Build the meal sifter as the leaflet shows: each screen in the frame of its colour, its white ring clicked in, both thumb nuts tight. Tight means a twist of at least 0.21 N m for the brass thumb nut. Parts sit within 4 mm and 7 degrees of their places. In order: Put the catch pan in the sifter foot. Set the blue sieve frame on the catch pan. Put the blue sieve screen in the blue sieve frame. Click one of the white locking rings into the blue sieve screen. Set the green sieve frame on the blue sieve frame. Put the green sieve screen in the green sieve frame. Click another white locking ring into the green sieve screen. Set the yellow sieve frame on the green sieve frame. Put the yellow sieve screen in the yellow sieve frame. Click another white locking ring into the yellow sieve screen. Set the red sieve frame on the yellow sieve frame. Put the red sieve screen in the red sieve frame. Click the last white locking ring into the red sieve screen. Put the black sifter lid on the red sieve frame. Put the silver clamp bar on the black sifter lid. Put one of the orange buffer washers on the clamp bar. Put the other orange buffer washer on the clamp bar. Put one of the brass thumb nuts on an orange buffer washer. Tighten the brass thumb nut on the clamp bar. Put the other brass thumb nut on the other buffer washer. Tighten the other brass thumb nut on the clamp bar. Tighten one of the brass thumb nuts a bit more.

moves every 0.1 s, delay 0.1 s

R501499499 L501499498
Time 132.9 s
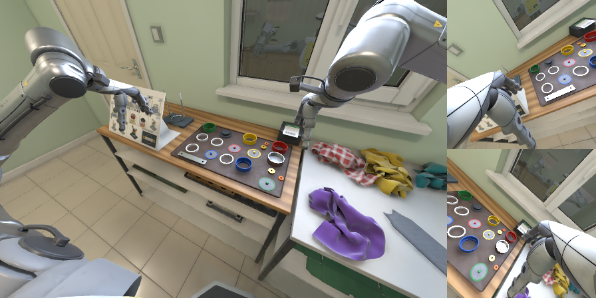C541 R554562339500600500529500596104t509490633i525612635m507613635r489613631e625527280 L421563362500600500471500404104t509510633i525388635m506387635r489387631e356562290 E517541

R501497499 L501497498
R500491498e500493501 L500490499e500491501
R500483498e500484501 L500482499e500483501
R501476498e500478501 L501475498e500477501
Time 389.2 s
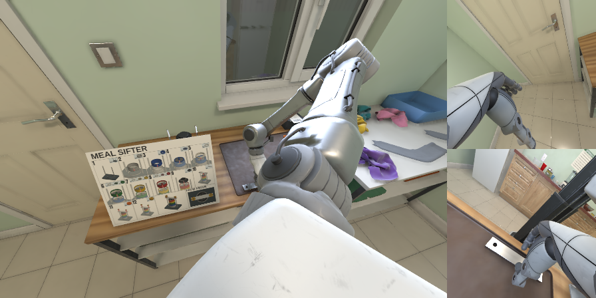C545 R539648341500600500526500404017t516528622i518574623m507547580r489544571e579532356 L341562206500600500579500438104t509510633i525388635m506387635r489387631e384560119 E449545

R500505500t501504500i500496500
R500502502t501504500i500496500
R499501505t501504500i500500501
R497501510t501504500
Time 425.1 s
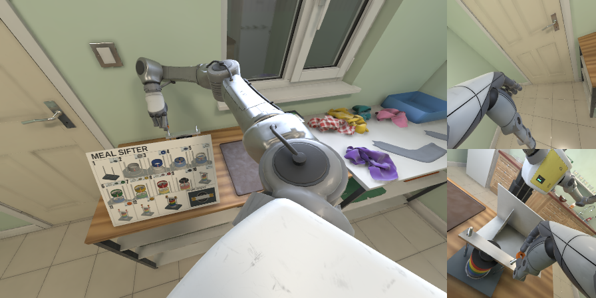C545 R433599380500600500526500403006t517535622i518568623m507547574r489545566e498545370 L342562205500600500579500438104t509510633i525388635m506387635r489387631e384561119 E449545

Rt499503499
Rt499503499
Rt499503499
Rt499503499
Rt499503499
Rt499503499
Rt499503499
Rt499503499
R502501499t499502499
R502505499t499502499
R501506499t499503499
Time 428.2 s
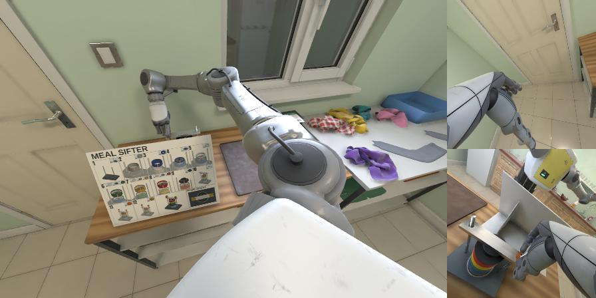C545 R433609380500600500526500403006t517535622i518568623m507547574r489545566e498550370 L342562205500600500579500438104t509510633i525388635m506387635r489387631e384561119 E449545

Rt499503499
Rt499502500i500499500
Rt500501500i500499500
Rt500499500i500501500
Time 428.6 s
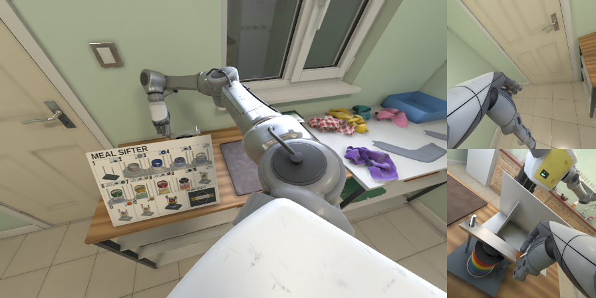C545 R433609380500600500526500403007t517535622i518568624m507547574r489545566e498550370 L342562205500600500579500438104t509510633i525388635m506387635r489387631e384561119 E449545

hold
Rt500498500i500501500
Ri500502500
Rt499496500i499504500
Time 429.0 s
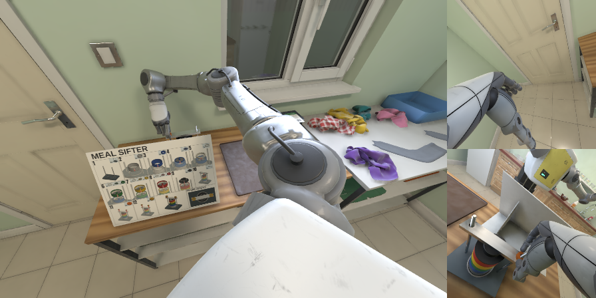C545 R433609380500600500526500403009t517533622i518569624m507547574r489545566e498550370 L342562205500600500579500438104t509510633i525388635m506387635r489387631e384561119 E449545

Rm500500502r500499502
Rm500500504r500499504
Rt500498500m500500505r500499504
R501498499m500500504r500500503
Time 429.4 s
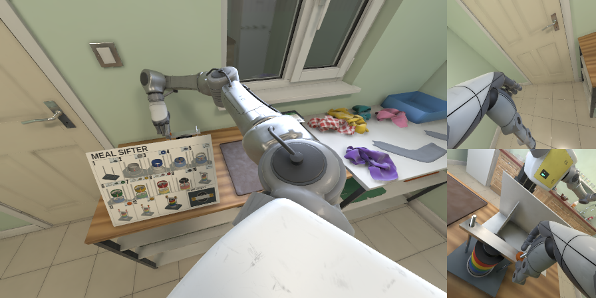C545 R433609380500600500526500403014t516530622i517573624m507547576r489544568e498550370 L342562205500600500579500438104t509510633i525388635m506387635r489387631e384561119 E449545

R501495499r500500502
R502488499
R502476500m500500501
R508467502500499500500t500498500i500501500
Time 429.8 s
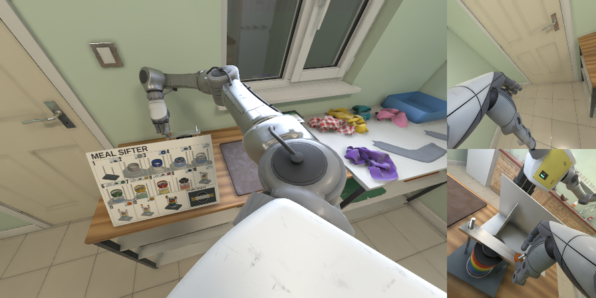C545 R433606380500600500526500403015t516529622i517573624m507547579r489544571e498549370 L342562205500600500579500438104t509510633i525388635m506387635r489387631e384561119 E449545

R522464505500496500500
R538471510500494500500
R549482514500492500500
R555493515499491499500e536483504
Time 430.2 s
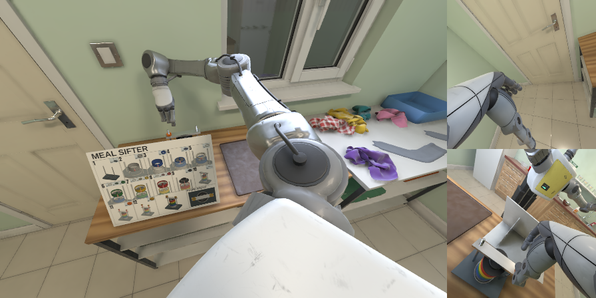C545 R444593383499600501532501405017t516527622i517574624m507547580r489544571e506541372 L342562205500600500579500438104t509510633i525388635m506387635r489387631e385561119 E449545

R556500515499490499500e536483502
R556503513500490499500
R557506511500489499500
R557510510500488499500
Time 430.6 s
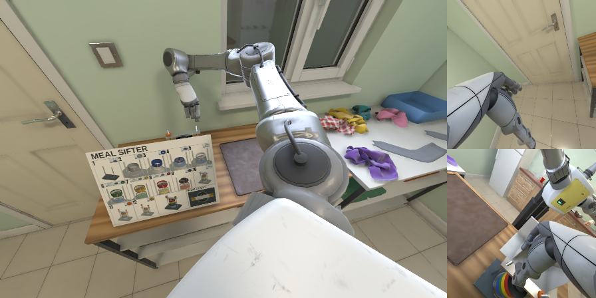C545 R466593389499600501545501411017t516527622i517574624m507547580r489544571e523535373 L342562205500600500579500438104t509510633i525388635m506387635r489387631e384561119 E449545

R556515508499487499500
R555518506499486499500
R554519505500486499500
R554520505500486500500
